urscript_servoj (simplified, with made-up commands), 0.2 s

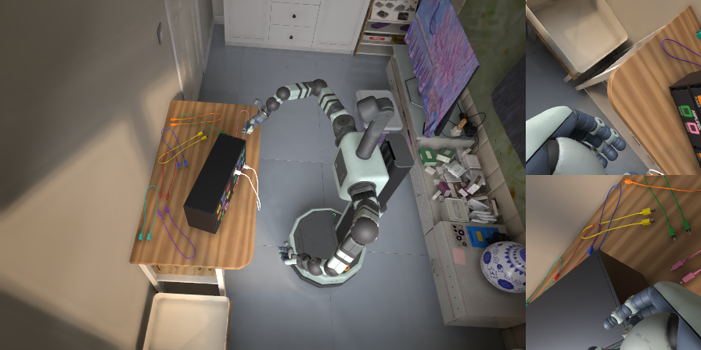R joints 71 81 119 110 48 -2 37, 544 -293 275, 50 84 -19, 48 -45 -75, 13, tips 13 22 105, 13 57 105, 5 37 62, -8 34 55. L joints 155 38 -41 120 -43 -22 52, 416 305 219, 28 -94 -19, -43 -30 86, 24, tips 12 -21 104, 18 -58 106, 3 -57 105, -10 -58 102. Torso joints 714. Base. Camera 637 867 1658, -10 -54 -83, -99 9 5
right: servoj([1.2333, 1.4132, 2.0836, 1.9278, 0.8295, -0.0269, 0.6498])
right: rq_move(214)
right: set_thumb([0.013, 0.022, 0.105])
right: set_index([0.013, 0.057, 0.105])
right: set_middle([0.005, 0.037, 0.062])
right: set_ring([-0.008, 0.034, 0.055])
left: servoj([2.6977, 0.6555, -0.7170, 2.1006, -0.7503, -0.3800, 0.9013])
left: rq_move(180)
left: set_thumb([0.012, -0.021, 0.104])
left: set_index([0.018, -0.058, 0.106])
left: set_middle([0.003, -0.057, 0.105])
left: set_ring([-0.010, -0.058, 0.102])
set_torso([0.714])
set_base([0.000, 0.000, 0.0000])

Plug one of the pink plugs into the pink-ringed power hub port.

right: servoj([1.2053, 1.4413, 2.0288, 1.8210, 0.7451, -0.0948, 0.3041])
right: rq_move(213)
right: set_thumb([0.013, 0.022, 0.104])
right: set_middle([0.005, 0.037, 0.061])
left: rq_move(181)
left: set_thumb([0.013, -0.021, 0.104])
left: set_middle([0.004, -0.057, 0.105])
set_base([0.000, 0.000, 0.0001])
